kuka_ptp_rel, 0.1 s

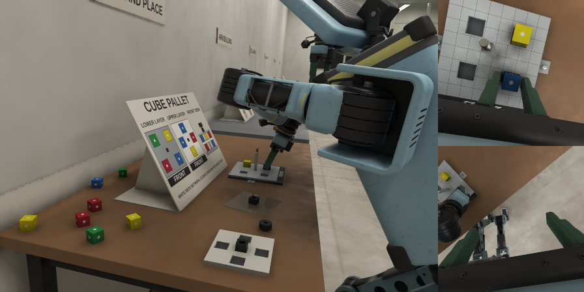R joints 154 58 -81 112 -58 115 -117, 393 -286 331, 0 0 -100, 0 -100 0, 110. L joints 127 -4 -104 97 76 -88 129, 451 -66 32, 33 16 -93, 44 -90 1, 34. Torso joints 330. Base. Camera -92 866 352, 62 -75 -24, -76 -65 5

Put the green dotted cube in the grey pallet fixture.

L: PTP_REL {A1 0.98, A2 0.27, A3 1.18, A4 0.38, A5 1.01, A6 -0.94, A7 -0.35}
L: GRIP(43.1)
